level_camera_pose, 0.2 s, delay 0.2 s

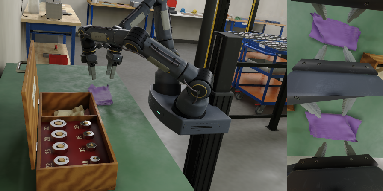R -119 497 1507, -11 99 -5, -39 0 92, 57. L -206 499 1468, 17 98 7, 38 0 -92, 56. Base. Camera 616, 5 37 93, 99 -12 0
R470624627489599495461500592057 L449625617517598507538500408056 B500500500

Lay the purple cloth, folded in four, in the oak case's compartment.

R469636627489599496467500594057 L447636619516599506534500406056
